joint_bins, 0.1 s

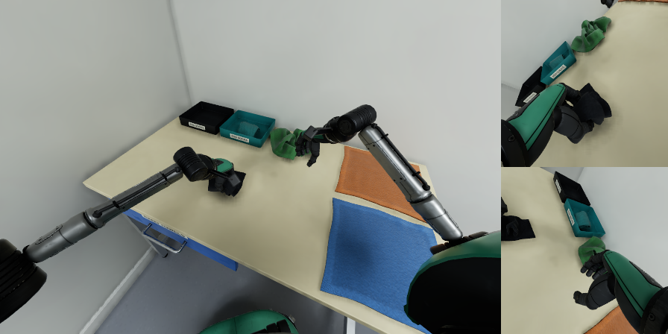R joints 18 46 -4 112 43 -80 14, 507 -324 930, -1 0 -100, 100 8 -1, 41, tips 15 19 124, 21 75 126, 4 75 125, -13 75 122, -27 77 109. L joints 59 23 -71 92 39 -59 28, 519 -52 851, 3 0 -100, -78 62 -3, 22, tips 15 -27 124, 21 -65 125, 4 -64 125, -13 -60 122, -28 -60 109. Torso joints 275. Base. Head -15 40. Camera 122 -22 1332, 68 -20 -71, -26 -97 2

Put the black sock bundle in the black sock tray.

128 128 128 128 128 128 128 107 128 128 128 128 128 128 128 128 128 128 128 128 128 128 128 131 128 129 129 131 125 128 18 128 128 128 128 128 128 128 128 128 128 128 128 128 128 128 128 128 128 128 128 128
